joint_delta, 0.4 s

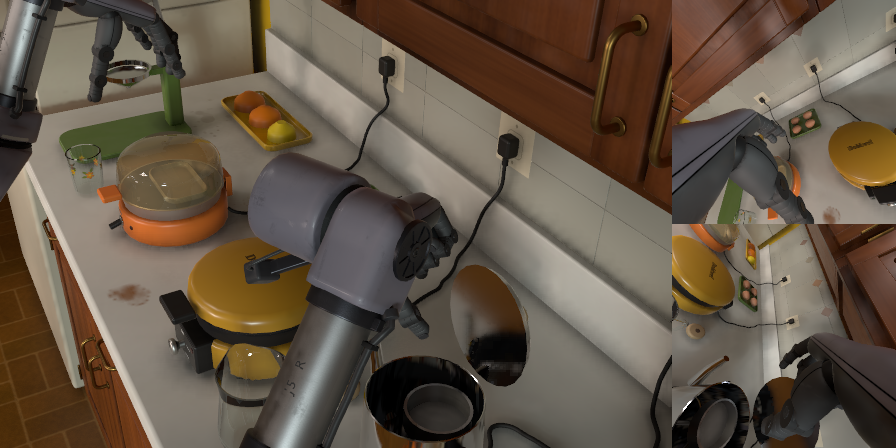R joints 41 37 100 -139 86 143, 607 -352 1220, 37 -34 -86, 80 58 12, 46, tips 15 5 125, 24 88 126, 5 44 74, -11 40 66, -27 38 59. L joints 61 -22 91 -22 -115 -1, 608 135 1291, 0 0 -100, -100 0 0, 96, tips 15 12 123, 26 -105 124, 5 -106 125, -16 -106 122, -40 -102 103. Torso joints 695. Base. Camera 105 -749 1711, 58 60 -54, 72 -70 0

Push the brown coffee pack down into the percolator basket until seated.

R502493502492507506501t500500500i500500500m500500500r500500500l500500500 L500500500501500500500 B500500500
